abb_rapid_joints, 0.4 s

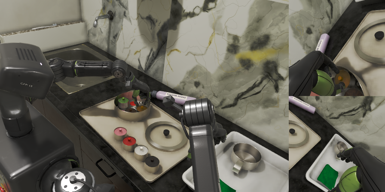R joints 93 76 -51 117 -95 98 -142, 407 -348 238, 0 0 -100, 100 0 0, 96, tips 15 -12 123, 21 106 124, 4 106 125, -13 107 122, -28 104 102. L joints 92 32 -85 84 76 -60 25, 601 79 84, 1 -2 -100, -86 51 -2, 13, tips 15 -26 124, 15 -66 125, 6 -43 74, -10 -41 65, -21 -39 59. Torso joints 333. Base. Camera -123 -557 768, 63 54 -55, 68 -73 6
T_ROB_R: MoveAbsJ [92.6,76.2,-51.2,116.8,-94.6,98.1,-142.3], vmax, fine, tool0;
T_ROB_R: g_MoveTo 96.0;
T_ROB_R: Set_thumb [14.9,-12.0,123.1];
T_ROB_R: Set_index [21.1,105.6,124.2];
T_ROB_R: Set_middle [3.9,106.3,125.3];
T_ROB_R: Set_ring [-12.5,106.7,121.6];
T_ROB_R: Set_little [-28.1,104.4,102.2];
T_ROB_L: MoveAbsJ [91.5,31.5,-85.4,83.6,76.3,-60.2,24.8], vmax, fine, tool0;
T_ROB_L: g_MoveTo 13.0;
T_ROB_L: Set_thumb [15.4,-26.4,124.1];
T_ROB_L: Set_index [15.3,-65.5,124.9];
T_ROB_L: Set_middle [6.1,-43.4,73.5];
T_ROB_L: Set_ring [-9.6,-40.6,65.0];
T_ROB_L: Set_little [-21.3,-39.4,58.6];
Set_torso [333.3];
Set_base [0.0,0.0,0.0];

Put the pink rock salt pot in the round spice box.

T_ROB_R: MoveAbsJ [92.8,76.0,-51.1,116.6,-94.6,98.3,-142.4], vmax, fine, tool0;
T_ROB_L: MoveAbsJ [94.0,37.3,-86.0,104.4,74.7,-63.8,35.8], vmax, fine, tool0;
T_ROB_L: g_MoveTo 8.7;
T_ROB_L: Set_thumb [15.4,-27.6,124.0];
T_ROB_L: Set_index [15.4,-65.8,125.6];
T_ROB_L: Set_middle [6.4,-43.4,74.6];
T_ROB_L: Set_ring [-9.6,-40.4,66.4];
T_ROB_L: Set_little [-20.9,-38.9,60.4];
Set_torso [331.9];
Set_base [-0.2,0.0,0.0];
